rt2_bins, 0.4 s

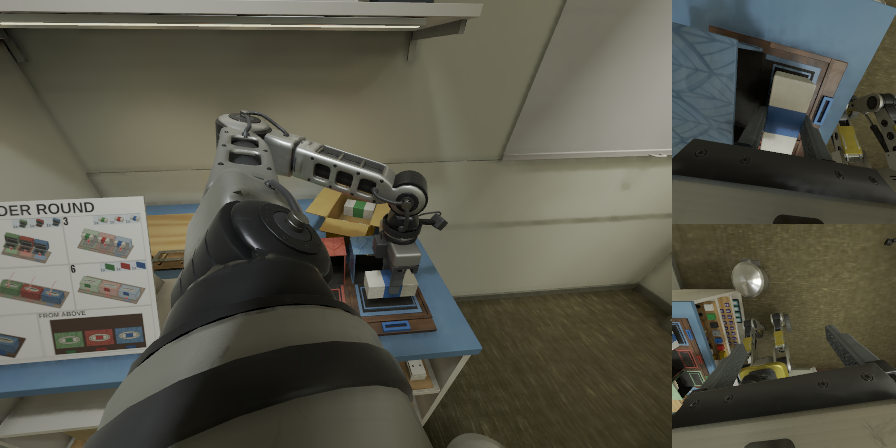R 338 -221 428, 0 0 -100, 0 -100 0, 110. L 290 378 80, 0 0 -100, -23 -97 0, 45. Base. Head 72 35. Camera 68 83 474, 26 77 -58, 95 -31 0

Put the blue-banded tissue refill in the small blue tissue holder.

0 128 128 128 128 128 128 0 128 128 123 128 128 128 157 128 128 128 128 128
